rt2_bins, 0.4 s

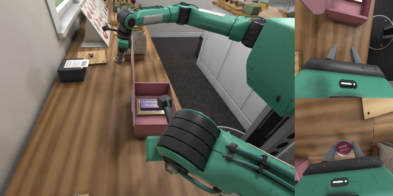R 746 -348 883, 23 0 -97, 1 -100 0, 55. L 640 237 919, -5 -41 -91, -100 9 2, 44. Base. Camera 740 443 1310, -15 -73 -67, -99 16 5

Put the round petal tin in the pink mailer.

0 42 146 144 127 128 214 154 128 128 128 128 128 128 153 128 128 128
